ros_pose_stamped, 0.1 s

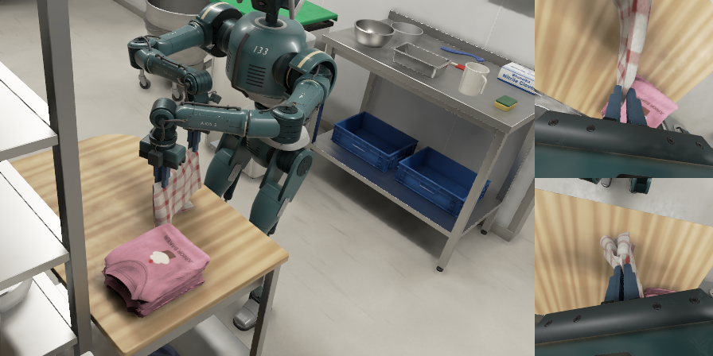R 384 93 1009, 1 0 -100, -40 92 0, 3. L 558 182 1008, -1 -1 -100, -40 92 0, 10. Base. Camera 1255 1126 1892, -62 -52 -58, -71 69 14
right_pose: {position: {x: 0.3837, y: 0.0930, z: 1.0089}, orientation: {x: -0.203, y: 0.979, z: 0.000, w: 0.003}}
right_gripper: {position: 0.0032}
left_pose: {position: {x: 0.5581, y: 0.1818, z: 1.0083}, orientation: {x: 0.205, y: -0.979, z: 0.003, w: 0.004}}
left_gripper: {position: 0.0098}
base: {forward: 0.0000, left: 0.0000, turn_left: 0.000}

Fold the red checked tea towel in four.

right_pose: {position: {x: 0.3772, y: 0.1131, z: 1.0068}, orientation: {x: -0.134, y: 0.991, z: 0.002, w: 0.003}}
right_gripper: {position: 0.0017}
left_pose: {position: {x: 0.5620, y: 0.1744, z: 1.0074}, orientation: {x: 0.137, y: -0.991, z: 0.002, w: 0.004}}
left_gripper: {position: 0.0055}
